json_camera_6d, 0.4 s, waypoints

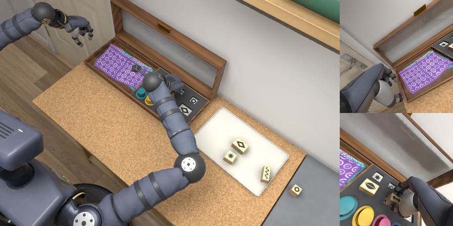R -3 -83 1220, -2 49 87, 65 -65 39, 17, tips 14 31 124, 24 62 126, 6 63 125, -10 43 56, -22 42 51. L -345 -296 1224, 5 55 83, -64 66 -40, 19, tips 15 -23 124, 15 -70 126, 6 -43 74, -10 -41 66, -21 -39 60. Base. Camera 1081, 2 -51 -86
{"right": {"position": [-0.003, -0.083, 1.220], "rotation": [-0.759, -0.573, 0.308, 0.650, -0.655, 0.385], "gripper": 0.017, "thumb": [0.014, 0.031, 0.124], "index": [0.024, 0.062, 0.126], "middle": [0.006, 0.063, 0.125], "ring": [-0.010, 0.043, 0.056], "little": [-0.022, 0.042, 0.051]}, "left": {"position": [-0.345, -0.296, 1.224], "rotation": [0.768, 0.513, -0.383, -0.638, 0.659, -0.399], "gripper": 0.019, "thumb": [0.015, -0.023, 0.124], "index": [0.015, -0.070, 0.126], "middle": [0.006, -0.043, 0.074], "ring": [-0.010, -0.041, 0.066], "little": [-0.021, -0.039, 0.060]}, "base": [0.000, 0.000, 0.000]}

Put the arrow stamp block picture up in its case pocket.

{"right": {"position": [-0.002, -0.082, 1.221], "rotation": [-0.759, -0.578, 0.299, 0.651, -0.661, 0.374], "gripper": 0.002, "thumb": [0.016, 0.049, 0.119], "index": [0.022, 0.052, 0.122], "middle": [0.005, 0.054, 0.121], "ring": [-0.010, 0.044, 0.055], "little": [-0.022, 0.042, 0.051]}, "left": {"position": [-0.345, -0.296, 1.224], "rotation": [0.768, 0.513, -0.383, -0.638, 0.659, -0.399], "gripper": 0.018, "thumb": [0.015, -0.024, 0.124], "index": [0.015, -0.070, 0.126], "middle": [0.006, -0.043, 0.074], "ring": [-0.010, -0.041, 0.066], "little": [-0.021, -0.039, 0.059]}, "base": [0.000, 0.000, 0.001]}
